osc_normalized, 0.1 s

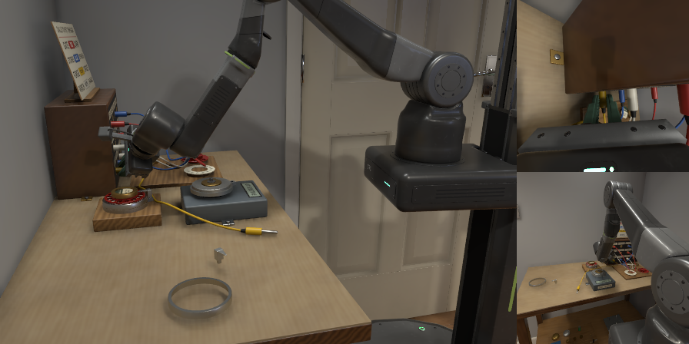R 773 -79 52, 50 -63 -59, 10 -64 76, 13. Base. Camera 529 976 363, -7 -95 -30, -100 8 -1

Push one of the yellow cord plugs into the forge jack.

[-0.014, -0.003, -0.005, 0.000, 0.000, 0.000, 0.46, 0.005, 0.000, 0.002]
